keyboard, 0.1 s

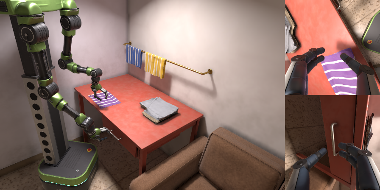R -242 1026 1219, 65 53 54, 41 -85 34, 30, tips 0 -24 145, 12 23 147, -12 23 146. L -314 854 1508, 48 88 -5, -88 48 0, 40, tips 0 29 146, 12 -28 147, -12 -28 146. Base. Camera 1747, 2 47 88, 100 -4 0

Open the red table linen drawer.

R> d4 f3 w3 x8
